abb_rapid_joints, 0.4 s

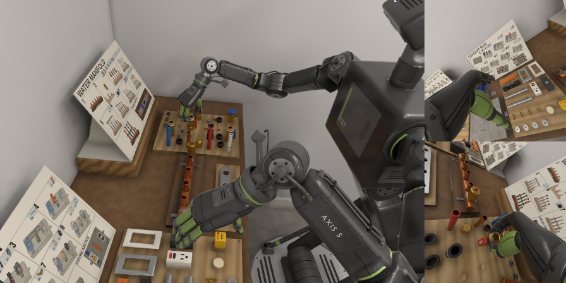R joints 31 45 -10 80 69 -79 -40, 530 -374 900, 0 -1 -100, 75 66 -1, 20, tips 15 29 124, 23 64 125, 6 65 125, -10 41 56, -22 41 51. L joints 74 59 -50 107 64 -90 39, 519 298 1113, 0 0 -100, -100 0 0, 96, tips 15 12 123, 21 -106 124, 4 -106 125, -13 -107 122, -28 -104 102. Torso joints 450. Base. Camera 584 650 1635, -11 -76 -64, -99 8 8
T_ROB_R: MoveAbsJ [31.4,44.7,-10.3,80.2,69.1,-78.7,-40.1], vmax, fine, tool0;
T_ROB_R: g_MoveTo 20.3;
T_ROB_R: Set_thumb [15.0,29.2,124.5];
T_ROB_R: Set_index [23.4,64.3,125.2];
T_ROB_R: Set_middle [6.0,64.8,125.3];
T_ROB_R: Set_ring [-9.6,41.4,56.4];
T_ROB_R: Set_little [-21.7,41.2,51.1];
T_ROB_L: MoveAbsJ [74.3,58.6,-49.7,106.7,64.4,-90.0,38.7], vmax, fine, tool0;
T_ROB_L: g_MoveTo 96.0;
T_ROB_L: Set_thumb [15.0,12.0,123.1];
T_ROB_L: Set_index [21.1,-105.6,124.2];
T_ROB_L: Set_middle [4.0,-106.2,125.3];
T_ROB_L: Set_ring [-12.6,-106.9,121.5];
T_ROB_L: Set_little [-28.1,-104.4,102.2];
Set_torso [449.6];
Set_base [0.0,0.0,0.0];

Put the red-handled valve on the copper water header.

T_ROB_R: MoveAbsJ [39.3,44.4,-12.6,88.0,68.1,-86.8,-28.6], vmax, fine, tool0;
T_ROB_R: g_MoveTo 5.4;
T_ROB_R: Set_thumb [16.0,47.2,119.5];
T_ROB_R: Set_index [22.4,56.3,123.2];
T_ROB_R: Set_middle [6.0,55.8,122.3];
T_ROB_R: Set_ring [-10.6,43.3,55.6];
T_ROB_R: Set_little [-21.7,42.2,51.1];
